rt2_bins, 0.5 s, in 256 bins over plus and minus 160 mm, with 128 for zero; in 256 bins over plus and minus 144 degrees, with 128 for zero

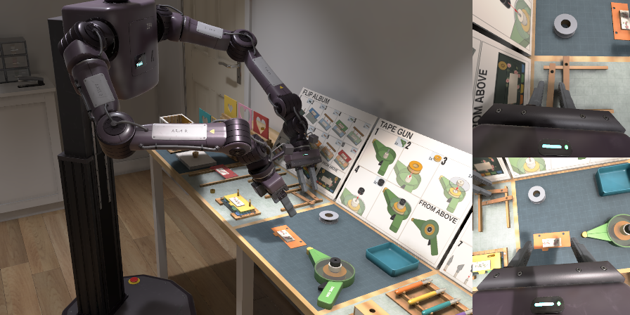R 625 -170 107, 37 34 -86, 67 -75 0, 78. L 646 121 32, 35 -41 -84, -76 -65 0, 28. Camera 899 -1435 771, -29 88 -38, 95 31 0

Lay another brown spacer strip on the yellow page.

0 128 128 128 128 128 128 73 128 128 122 128 128 128 229
